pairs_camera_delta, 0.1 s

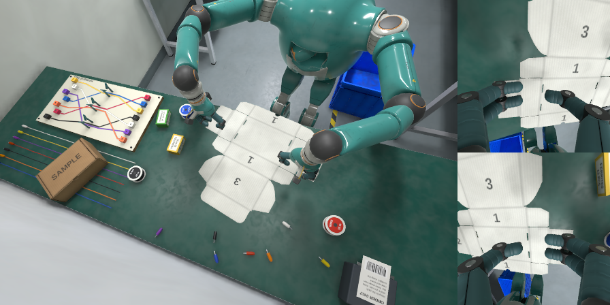R -57 -104 800, 29 46 84, -81 -36 47, 31, tips 0 -25 130, 12 23 131, -12 23 131. L 220 52 722, -4 30 95, -85 -51 12, 31, tips 0 24 129, 12 -23 131, -12 -23 131. Base. Camera 824, -12 -39 -91

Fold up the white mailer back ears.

R: position x=-2 y=+18 z=+41 rotation rx=+0.0 ry=+0.1 rz=+0.0 grip=+1 thumb thumb_x=+0 thumb_y=+0 thumb_z=+0 index index_x=+0 index_y=+0 index_z=+0 middle middle_x=+0 middle_y=+0 middle_z=+0 | L: position x=+7 y=+18 z=+33 grip=-1 thumb thumb_x=+0 thumb_y=+0 thumb_z=+0 index index_x=+0 index_y=+0 index_z=+0 middle middle_x=+0 middle_y=+0 middle_z=+0 | base forward=+0 left=+0 turn_left=+0.0
